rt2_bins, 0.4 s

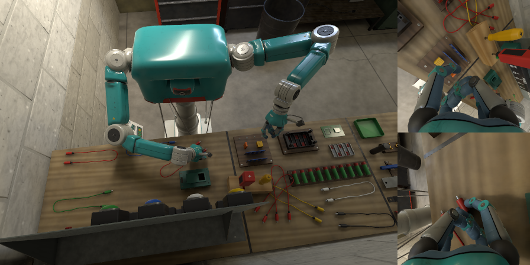R 371 79 873, -34 49 -80, 45 -67 -60, 0, tips 0 22 80, 11 0 123, 0 -7 98, -11 0 123. L 384 361 1064, 44 -9 -89, 89 16 42, 0, tips 0 -22 80, 15 0 123, 0 8 97, -15 0 123. Base. Camera 715 26 1860, -42 4 -91, 7 100 1

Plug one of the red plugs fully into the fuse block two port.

0 130 120 160 128 132 99 255 128 128 128 128 128 128 128 128 128 128 128 128 128 128 128 128 128 128 255 128 128 128 128 128 128 128 128 128 128 128 128 128 128 128
